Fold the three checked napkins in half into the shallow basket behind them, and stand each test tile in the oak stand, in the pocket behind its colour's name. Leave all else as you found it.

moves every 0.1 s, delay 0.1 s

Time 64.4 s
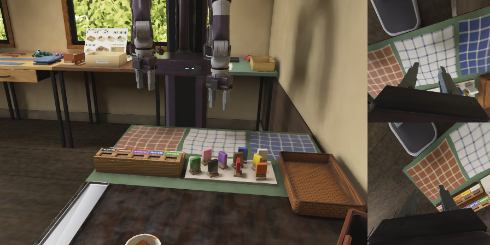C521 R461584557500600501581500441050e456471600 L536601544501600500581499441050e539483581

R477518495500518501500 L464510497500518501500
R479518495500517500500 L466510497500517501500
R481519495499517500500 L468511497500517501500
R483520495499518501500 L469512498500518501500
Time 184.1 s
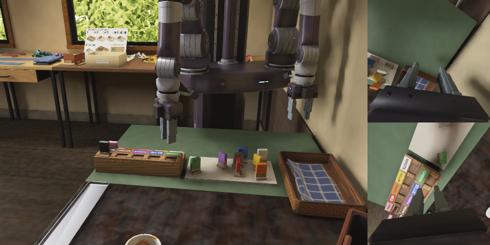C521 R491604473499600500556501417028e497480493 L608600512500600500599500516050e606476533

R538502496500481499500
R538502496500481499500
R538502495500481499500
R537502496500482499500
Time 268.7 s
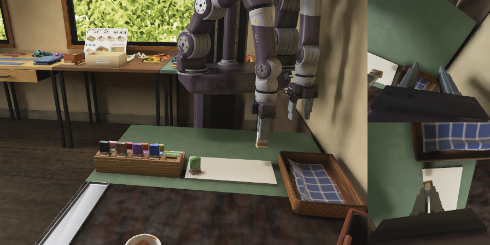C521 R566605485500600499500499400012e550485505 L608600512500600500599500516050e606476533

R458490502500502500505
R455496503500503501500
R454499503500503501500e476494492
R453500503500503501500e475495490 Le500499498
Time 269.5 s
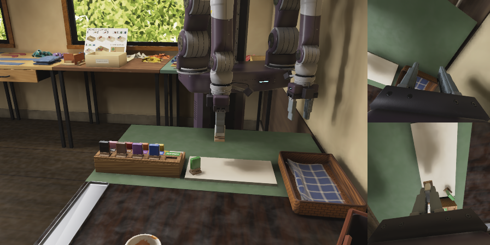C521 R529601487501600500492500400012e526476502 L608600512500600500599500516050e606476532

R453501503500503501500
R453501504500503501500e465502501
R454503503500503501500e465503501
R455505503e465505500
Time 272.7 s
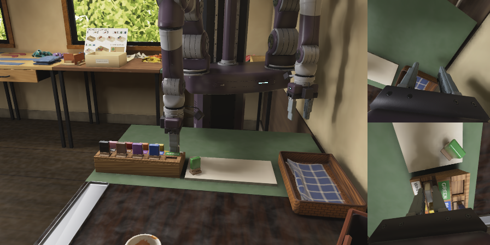C521 R494621489500600500485500401022e494494489 L608600512500600500599500516050e606476533

R501496501
R500493501500500500506
R500488501
R500483499
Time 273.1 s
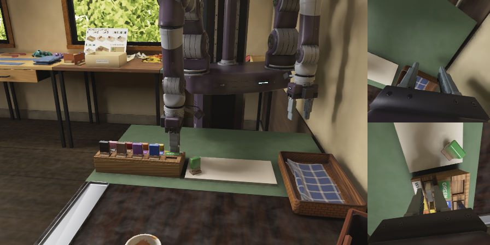C521 R494620489500600501486501401028e494493490 L608600512500600500599500516050e606476533

R502480498
R505480496499499500500
R508484493500494500500
R511487489500489500500e511489499 Le500500501
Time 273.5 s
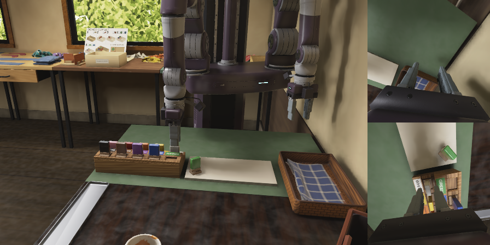C521 R495612488500600500486500401028e496485495 L608600512500600500599500516050e606476533

R513491486500486500500e512494498
R514495485500484500500e508498500 Le500499497
R515497485500483500500
R515497485500482500500
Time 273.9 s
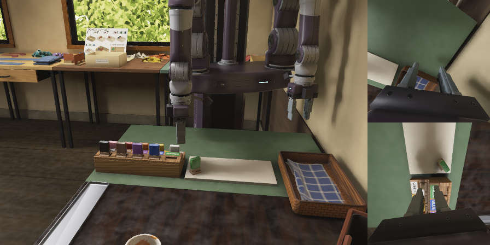C521 R500608482500600500506500400028e502482495 L608600512500600500599500516050e606476533

R515499485500482500500
R515501484500482500500
R514504485500484500500
R513506487499486499500
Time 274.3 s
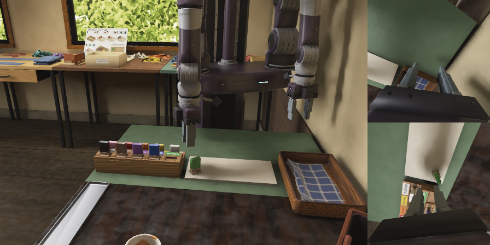C521 R505608476500600500529500404028e508483493 L608600512500600500599500516050e606476533

R510508490499488499500
R507509493500491500500
R504508497500495500500
R501505499
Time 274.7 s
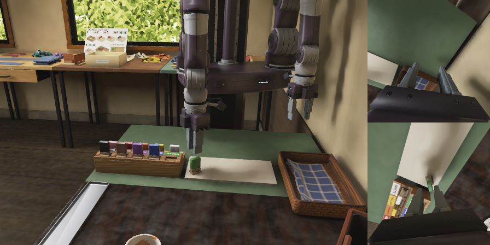C521 R510611471500600500548500412028e511487489 L608600512500600500599500516050e606476533

R500502501
hold
hold
R500500501
R500502501
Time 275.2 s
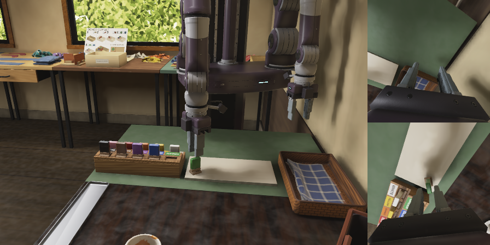C521 R511614470500600500550500414028e511488488 L608600512500600500599500516050e606476533

R501505501500501500500
R501508501
R500510501
R500512501
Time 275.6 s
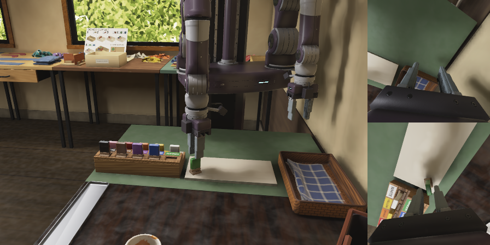C521 R511616470500600500550500413028e511491486 L608600512500600500599500516050e606476533

R500512501
R500511501
R500508501
R500505501
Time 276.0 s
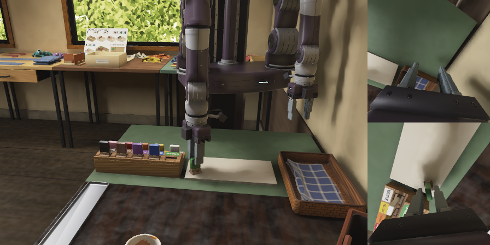C521 R511621470500600500550500413028e511495483 L608600512500600500599500516050e606476533

R500502500
hold
hold
R500499501499500500496
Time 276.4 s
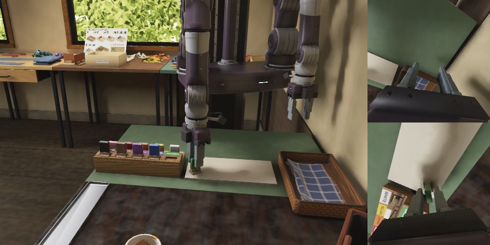C521 R511623470500600500550500413028e511497483 L608600512500600500599500516050e606476533

hold
R500499501500500500496
hold
R500499501500500500496
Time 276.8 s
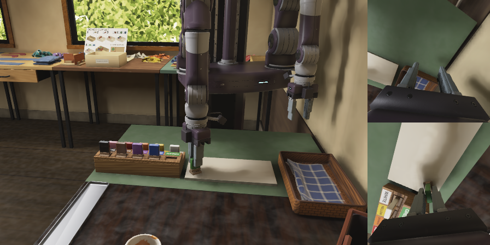C521 R511623470500600500550500413020e511497483 L608600512500600500599500516050e606476533

hold
R500499501500500500496
hold
R500499500500500500497
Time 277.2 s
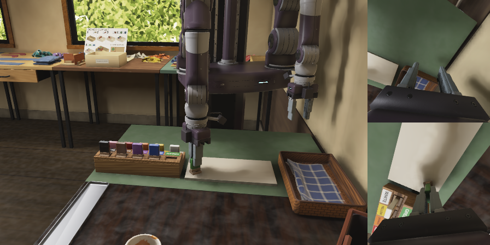C521 R511623470500600500550500413013e511497483 L608600512500600500599500516050e606476533

hold
R500499501500500500497
R500499501500500500497
R501499501500500500497
R501499501500500500497
R500499501500500500497
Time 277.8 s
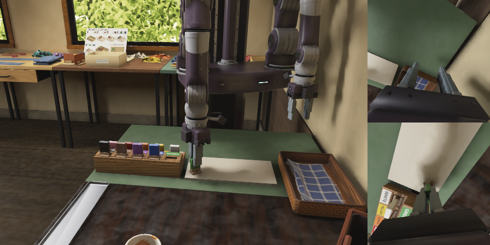C521 R511623470500600500550500413012e511497483 L608600512500600500599500516050e606476533

R500499501500500500497
R500496501499500500497
R500493501499500500497
R500488501500500500497
R500483501500500500497
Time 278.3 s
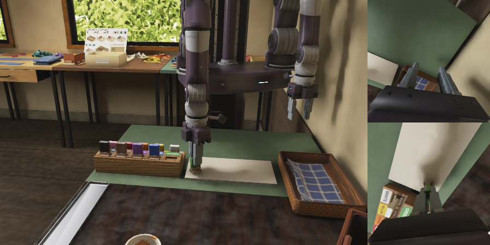C521 R511622470500600499550499413012e511496483 L608600512500600500599500516050e606476533

R499479500500501500497
R499478501500502500497
R498478501500506500497
R496478501501511500497
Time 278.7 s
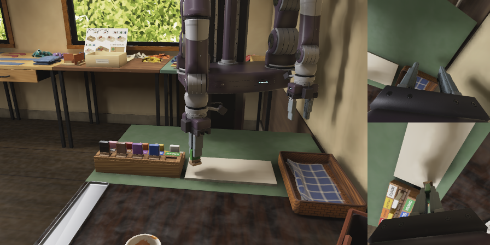C521 R511614470500600499548499412012e511489488 L608600512500600500599500516050e606476533

R492479501501515500505
R488481502500517500500
R484487503500518500500
R481491503500519500500
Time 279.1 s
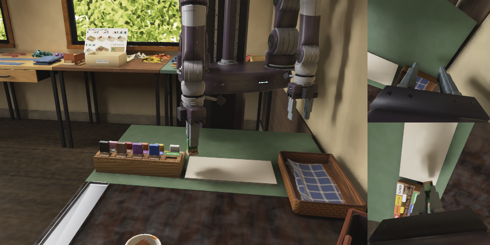C521 R508605470500600500529500404012e508481494 L608600512500600500599500516050e606476533

R478494503500519500500
R477497503500518500500
R478502503500517501500
R481505503500514501500
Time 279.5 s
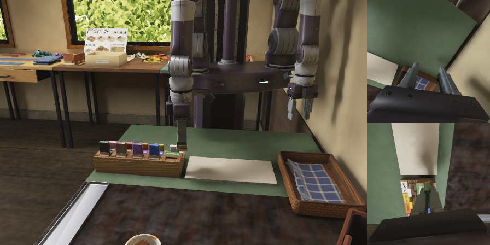C521 R499603471501600500502500400012e502480496 L608600512500600500599500516050e606476533

R485508502500509501500
R490510501500505500500
R495509501500502500500
R498505501
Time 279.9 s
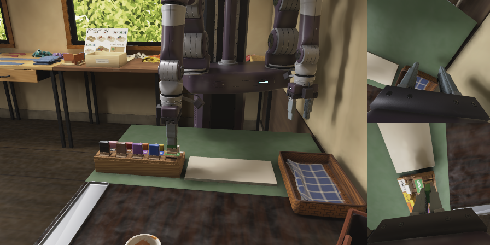C521 R492606472500600500487500401012e497483494 L608600512500600500599500516050e606476533

R500502501
hold
hold
hold
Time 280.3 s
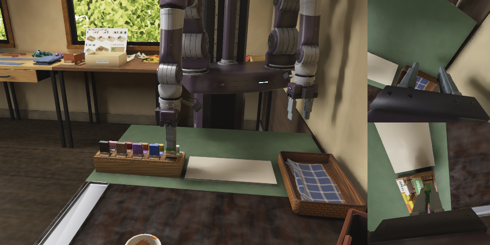C521 R491608472500600500486500401012e497484493 L608600512500600500599500516050e606476533

hold
hold
R501499502
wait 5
R500501501
R500503501
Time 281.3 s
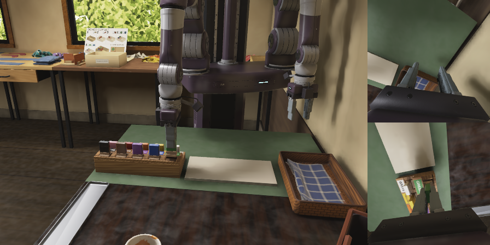C521 R492608472500600500486500401012e497484493 L608600512500600500599500516050e606476533

R500505501
R501506501
R501507501
R500507501
